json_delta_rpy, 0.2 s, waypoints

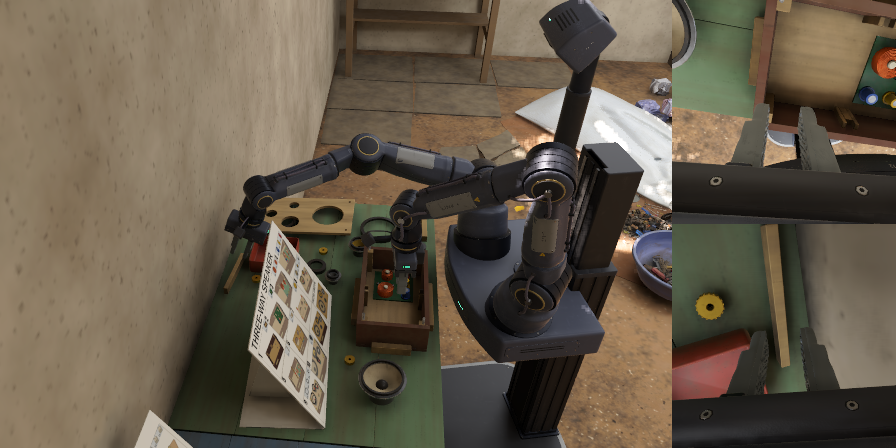R 748 -189 89, 31 -10 -95, 90 -30 33, 26. L 358 109 197, 0 0 -100, -14 -99 0, 24. Base. Camera 655 1145 1209, -10 -78 -61, -99 13 1

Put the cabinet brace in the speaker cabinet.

{"right": {"position": {"x": 4.7, "y": 5.1, "z": -29.5}, "rotation": {"roll": 0.0, "pitch": 0.1, "yaw": 0.0}}, "left": {"position": {"x": 0.1, "y": 0.1, "z": -0.1}}}
